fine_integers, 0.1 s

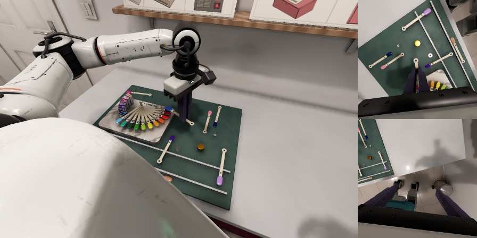R 326 -152 301, 0 0 -100, 0 -100 0, 128. L 425 309 105, 1 0 -100, -100 -1 -1, 8. Base. Camera 128 55 499, 50 48 -72, 69 -73 0
32572,-15176,30090,-31398,-1,14,12800,42508,30921,10510,-22322,22095,-106,791,0,0,0

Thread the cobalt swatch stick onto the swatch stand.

32570,-15177,30091,-31412,-1,3,12800,40228,37555,10510,-26560,16731,35,0,-3,6,-1
